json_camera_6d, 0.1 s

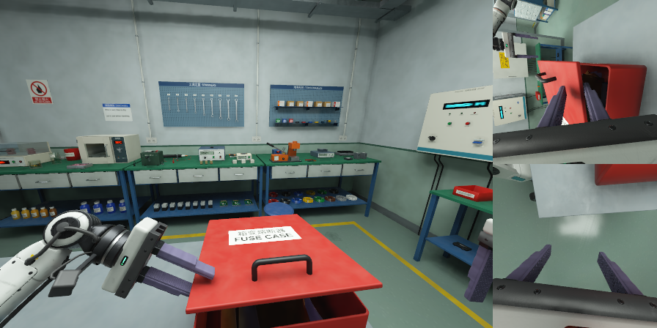R 448 273 272, 0 97 24, 9 -24 97, 100. L -89 243 337, 87 47 14, -48 88 -2, 37. Base. Head -8 14. Camera 1352, 0 -97 -24
{"right": {"position": [0.448, 0.273, 0.272], "rotation": [-0.996, -0.022, 0.089, 0.091, -0.243, 0.966], "gripper": 0.100}, "left": {"position": [-0.089, 0.243, 0.337], "rotation": [0.130, 0.050, -0.990, -0.476, 0.879, -0.018], "gripper": 0.037}, "base": [0.000, 0.000, 0.000], "head": [-0.139, 0.243]}

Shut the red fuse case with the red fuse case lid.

{"right": {"position": [0.448, 0.273, 0.272], "rotation": [-0.996, -0.022, 0.089, 0.091, -0.243, 0.966], "gripper": 0.100}, "left": {"position": [-0.089, 0.258, 0.337], "rotation": [0.134, 0.086, -0.987, -0.491, 0.871, 0.009], "gripper": 0.037}, "base": [0.000, 0.000, 0.000], "head": [-0.140, 0.244]}
